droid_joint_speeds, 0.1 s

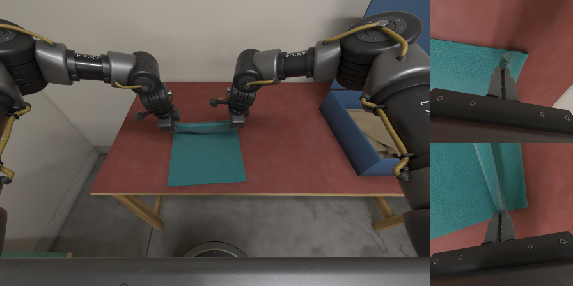R joints 101 9 -115 88 -60 -5 76, 613 -72 84, 32 5 -95, 94 5 32, 4. L joints 102 22 -116 98 -62 -9 79, 595 169 82, 32 -2 -95, 95 7 32, 4. Torso joints 697. Base. Head 0 52. Camera 119 0 578, 62 0 -79, 0 -100 0

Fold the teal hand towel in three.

[0.05, 0.04, 0.03, 0.18, -0.04, -0.07, 0.12, 0.99, 0.05, 0.04, 0.02, 0.17, -0.04, -0.06, 0.12, 0.99, 0.000, 0.008, 0.000, 0.00, 0.00, 0.00]
